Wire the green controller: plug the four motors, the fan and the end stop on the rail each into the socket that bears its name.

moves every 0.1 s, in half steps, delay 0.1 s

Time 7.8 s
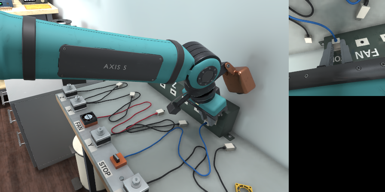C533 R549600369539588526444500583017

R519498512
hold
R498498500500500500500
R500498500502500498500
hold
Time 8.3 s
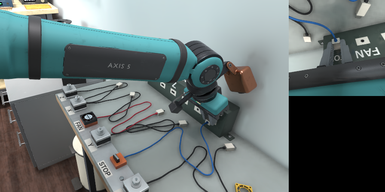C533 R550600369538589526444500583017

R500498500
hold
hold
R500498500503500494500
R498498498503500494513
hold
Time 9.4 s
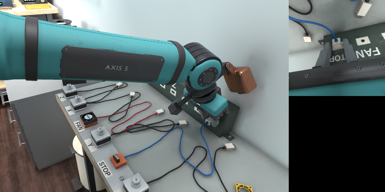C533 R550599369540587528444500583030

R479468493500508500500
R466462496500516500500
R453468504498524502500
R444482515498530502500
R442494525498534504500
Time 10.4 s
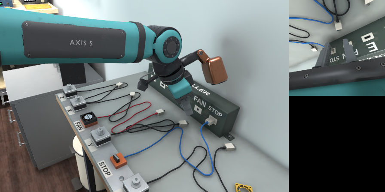C533 R531594375544589510479500598030

hold
hold
R496498499
hold
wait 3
R500506500500500498500
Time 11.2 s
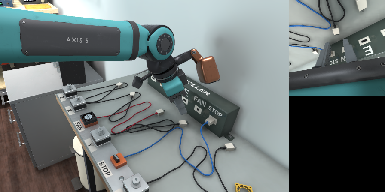C533 R529595376544589508481500598030

R504518501
R508538501503500494500
R512554502503500492500
R510556501
R508548501
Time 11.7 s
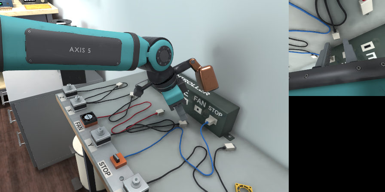C533 R531603376547588510481500598030

R504532501
R500520500
hold
R498500500
hold
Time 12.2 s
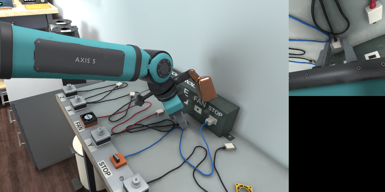C533 R532609377548587510481500598030

R498498498500500500470
hold
hold
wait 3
R498486504
R493472509
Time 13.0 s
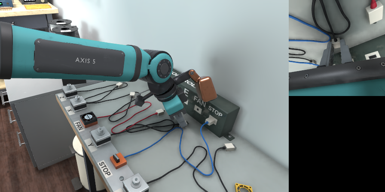C533 R532609376547588510481500598017

R483454526500496498500
R470444545500490498500
R455452569500482498500
R445470588500474500500
R437488599500466500500
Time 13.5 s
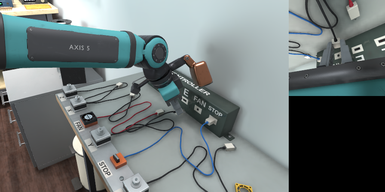C533 R526600386548587513473500596017

R437494601502464498500
R437496601502464498500
R441496599502466500500
R461500588502474500500
R481502572502484500500
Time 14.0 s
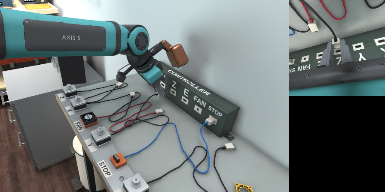C533 R512599409543587525449501586017

R500504548502492500500
R510502530
R510500513
hold
hold
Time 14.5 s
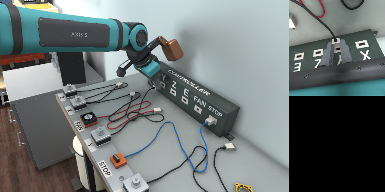C533 R512600418541587528444500583017

hold
hold
hold
R498498498
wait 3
R500498500
R504496502498500502500
R508496503498500504500
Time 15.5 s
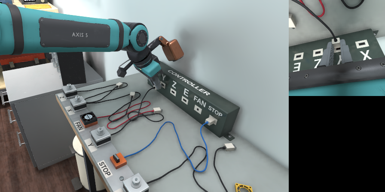C533 R513600418541587528444500583017

R509496505
R507496505
R507496505
R509498505
R511498507
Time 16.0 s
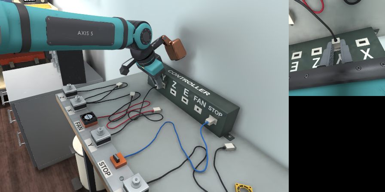C533 R514599419539588527444500583017

R515498508
R517498510
R517498510
hold
R500498498500500500500
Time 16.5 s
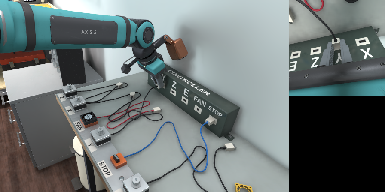C533 R516599420538589526444500583017

R495498495
hold
hold
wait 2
R498496498500500500500
hold
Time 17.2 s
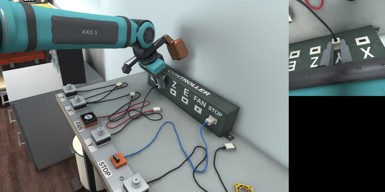C533 R516599420538589526444500583017

hold
hold
R498498500
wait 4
R498498498500500500513
hold
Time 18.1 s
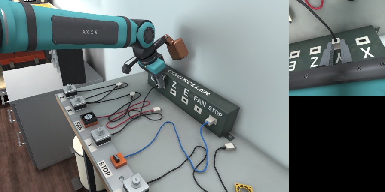C533 R516599420538589526444500583017

hold
hold
R494492497
R489482493
R481470477500504500500
R473460458500512500500
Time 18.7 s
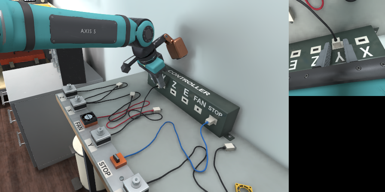C533 R515598420538589526444500583030

R472464434500522500500
R475480414500532500500
R480498405500536500500
R484508405500536498500
R486506420500530498500
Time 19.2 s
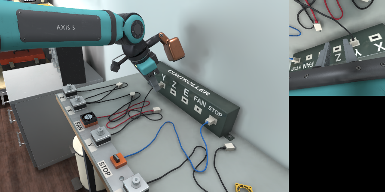C533 R510594403543589517463500593030

R489504440498520500500
R493502463498510500500
hold
hold
hold
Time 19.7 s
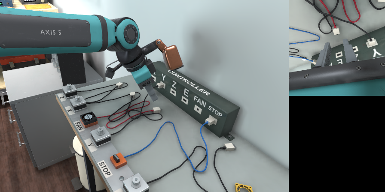C533 R508595392545588512474500597030

hold
R502506500
R504518501
R510540503
R514554504
R514556504
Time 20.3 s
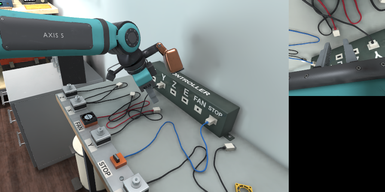C533 R509598393545589512474500597030

R510548503
R504530501
R502518500
hold
R498502500
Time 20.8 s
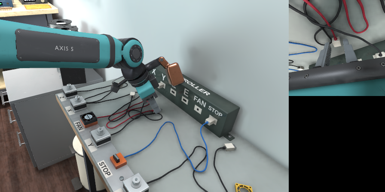C533 R511609393545589512474500597030

hold
R498498500500500500470
hold
hold
hold
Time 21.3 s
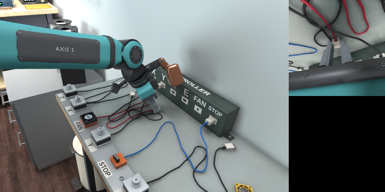C533 R511609394545589512474500597017

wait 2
R501488496
R505476493
R518456482500494498500
R534446472500488498500
R554450458500476500500
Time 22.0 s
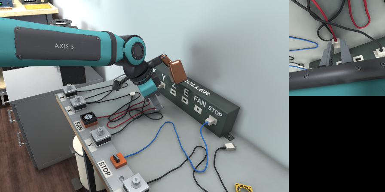C533 R514604392545588513472501596017

R567466446500470500500
R578484441500464500500
R580492444500466500500
R572498459500472500500
R561500478500482498500
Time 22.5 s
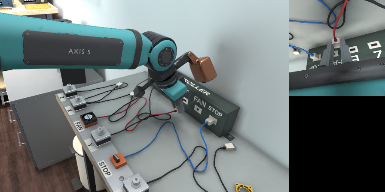C533 R532599380539589524448500585017

R543502495500490498500
R528500504
R513500506
hold
hold
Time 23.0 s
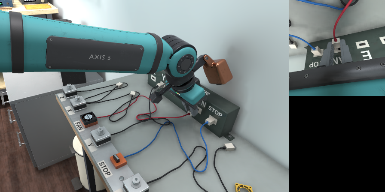C533 R539600380539589526444500583017

R496496499
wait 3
R500496502
R501496504
R505496507
R507498507
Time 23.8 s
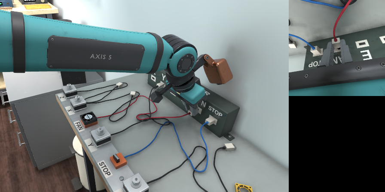C533 R539600380539588526444500583017

R507498507
R507498505
R509496507
R513498510
R515498510
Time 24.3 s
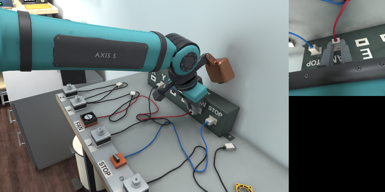C533 R540599381538589525444500583017

R517498510
R517498510
hold
hold
R504498502
R500498500505500495513
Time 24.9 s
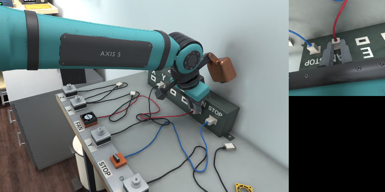C533 R542599382537590525444500583017

hold
R498498498
hold
R494494497
R492488497
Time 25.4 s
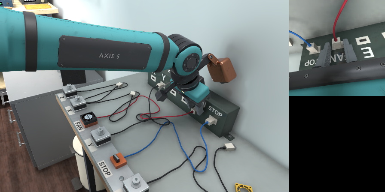C533 R542599382539588527444500583030

R491478491
R491462473500506500500
R496454453500512500500
R515464429500524500500
R533480412500534500500
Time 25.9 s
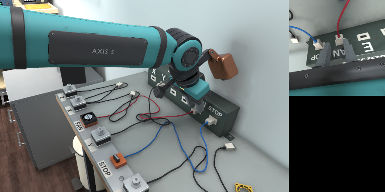C533 R541593376540588525448500585030

R546494405500540500500
R550498406498540500500
R553504418498536498500
R553510432498530498500
R546514455500522498500
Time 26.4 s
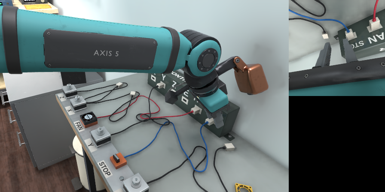C533 R551592358545588513472499596030

R533512478498514500500
R517506492
hold
hold
R498496500
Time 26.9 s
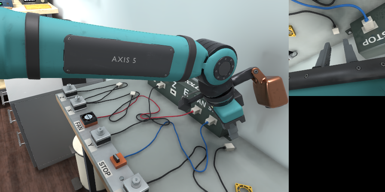C533 R559595352546588508483500599030

hold
hold
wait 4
R498506502502500498500
R502518502503500494500
R506538503502500488500
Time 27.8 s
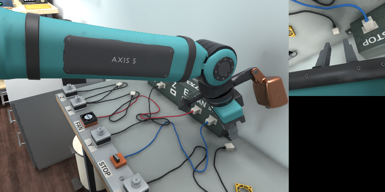C533 R559596352547588509483500599030

R508552501502500486500
R508554501502500488500
R506546501
R504532501
R502520500
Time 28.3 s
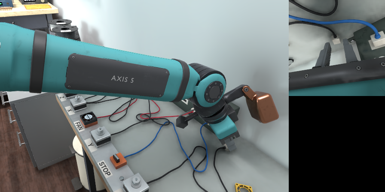C533 R561608353554584509483500599030

hold
R498502500
hold
R498498500500500500470
hold
hold
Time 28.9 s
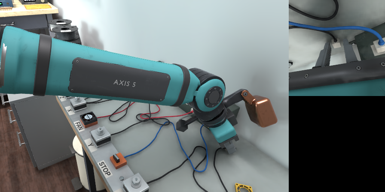C533 R561609353554584509483500599030

hold
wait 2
R486494498
R476486497
R469460502
R469434506500496498500
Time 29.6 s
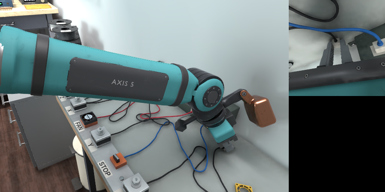C533 R559608353554584509483500599017

R459422503500490500500
R445428501500484500500
R434450526500478500500
R430474560500476500500
R431494586500472500500
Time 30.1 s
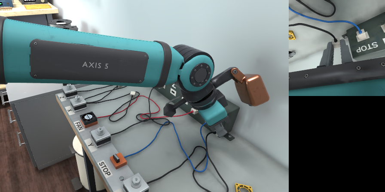C533 R548594356553584515472500596017

R434500594502472500500
R435498597502472500500
R435496597502472500500
R439500597502474500500
R446506594502478500500
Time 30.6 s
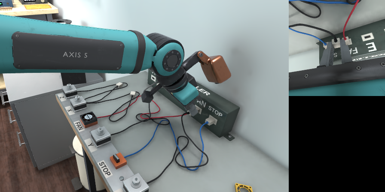C533 R535594375549584525454501589017

R468516581502484502500
R490524561
R507524537500496500500
R512518520
R507510507
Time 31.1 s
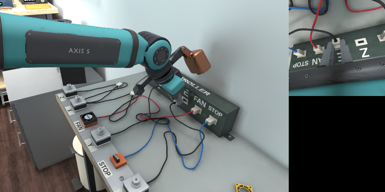C533 R529599392545584530444500583017

hold
hold
hold
R500496500500500502500
R504496502499500504500
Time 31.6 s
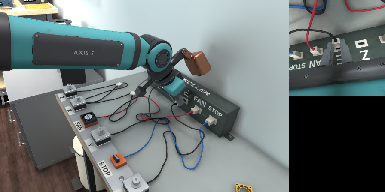C533 R530600393545584530444500583017

R507496505
R507496505
R507498505
R507498505
R509498507
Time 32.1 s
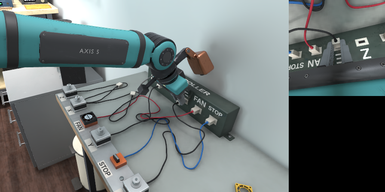C533 R531599394544585530444499583017

R511498507
R515498510500500498500
R517498510
R517498512
hold
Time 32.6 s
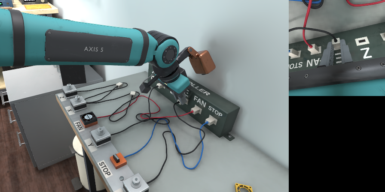C533 R533599395542586529444500583017

hold
hold
hold
hold
R506498503
R500498500502500496513
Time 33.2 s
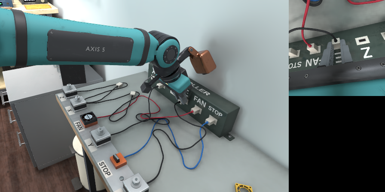C533 R533599395542586529444500583017

hold
hold
hold
R494494497
R493486495
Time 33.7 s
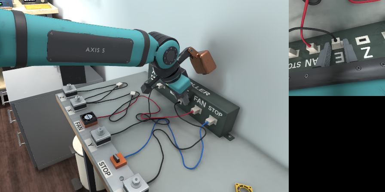C533 R533599395543585529444500583030

R485476494
R468462496500494500500
R449458504500486500500
R435468516500474500500
R430486527498466502500
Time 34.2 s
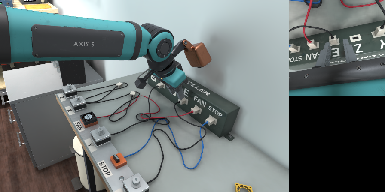C533 R525593395541585533438500578030

R431498534498460502500
R435502536498458502500
R439500533500458502500
R442500531498458502500
R442502531498458502500
